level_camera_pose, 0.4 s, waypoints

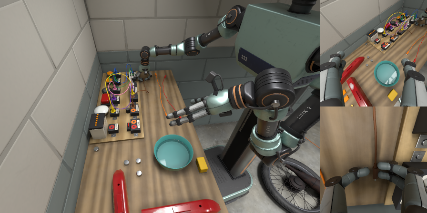R -115 708 1076, -10 99 4, -96 -9 -25, 16, tips 0 -17 129, 12 16 131, -12 16 131. L 86 347 367, -71 61 35, 57 22 79, 126, tips 0 75 145, 12 -74 147, -12 -74 147. Base. Camera 710, 2 67 74, 100 -2 0
R471677519490599504404491475016t500500500i500500500m500500500 L521587342429561535557522579126t500500500i500500500m500500500 B500500500

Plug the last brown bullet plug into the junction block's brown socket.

R471678518492600504403493479005t500506500i500493500m500494500
